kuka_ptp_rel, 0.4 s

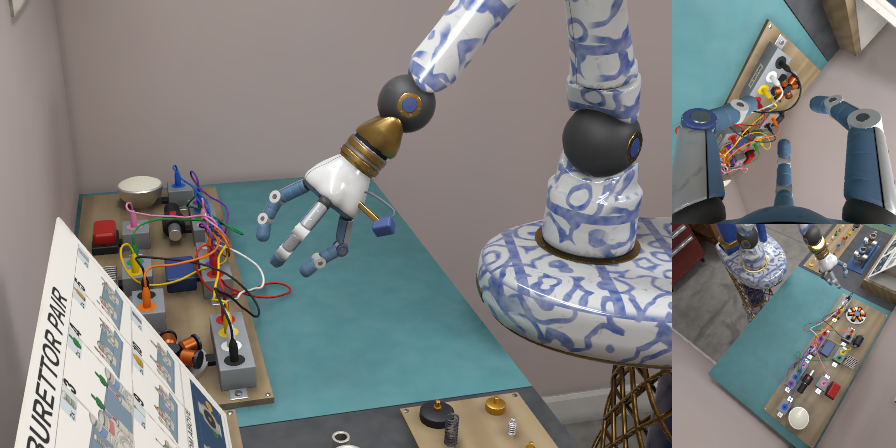R joints -48 13 -23 129 28 -2 -23, 514 208 999, 62 21 -76, 70 30 65, 67, tips 0 -42 147, 36 21 147, -36 21 146. Torso joints 537. Base. Camera 407 1186 1476, 4 -91 -41, -100 -4 1

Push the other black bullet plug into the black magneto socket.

PTP_REL {A1 -16.19, A2 -5.55, A3 -19.13, A4 3.87, A5 -1.76, A6 2.45, A7 0.06}
GRIP(72.2)
